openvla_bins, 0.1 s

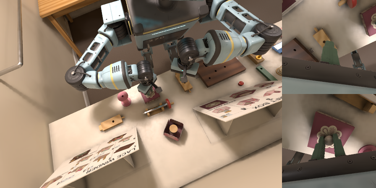R 47 -13 847, 15 43 89, -56 78 -29, 21. L 209 -77 748, 16 43 89, -91 -30 30, 0. Base. Camera 798, -15 -43 -89

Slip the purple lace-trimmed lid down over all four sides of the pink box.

127 125 123 129 130 131 30 128 128 128 128 128 128 0 128 128 128
